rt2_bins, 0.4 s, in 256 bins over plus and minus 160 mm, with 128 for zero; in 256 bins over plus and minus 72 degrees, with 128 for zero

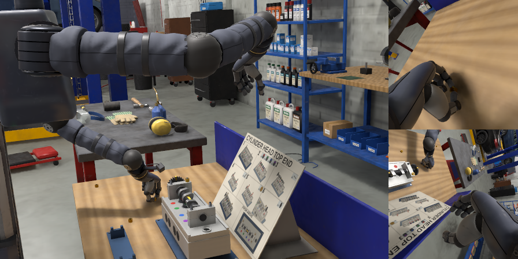R 640 -50 1234, 37 12 -92, -38 92 -4, 44, tips 15 17 124, 21 76 126, 4 76 125, -12 77 122, -27 78 110. L 404 343 783, 0 -1 -100, -67 -74 0, 2, tips 18 -34 106, 18 -58 108, 6 -43 72, -10 -40 64, -21 -39 57. Base. Camera 53 -1274 1452, 30 92 -23, 95 -32 -5

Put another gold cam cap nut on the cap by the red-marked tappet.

0 128 128 128 128 128 128 138 128 128 128 128 128 128 128 128 128 128 128 128 128 128 128 128 124 165 128 128 125 255 128 127 128 128 128 128 128 128 124 128 128 124 128 127 126 128 128 128
